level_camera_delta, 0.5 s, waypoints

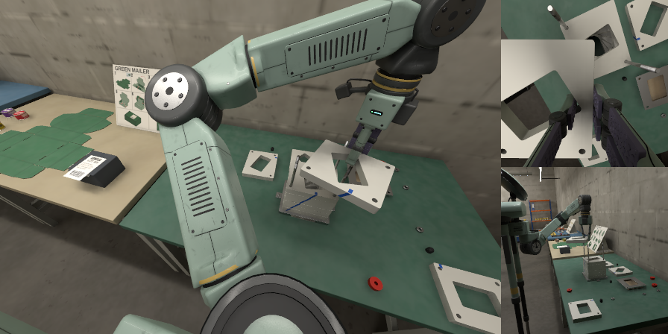R 238 272 309, 0 100 0, 63 0 77, 20. Base. Camera 571, 0 71 70, 100 0 0

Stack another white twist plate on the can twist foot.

R476512625501455501480 B500500500
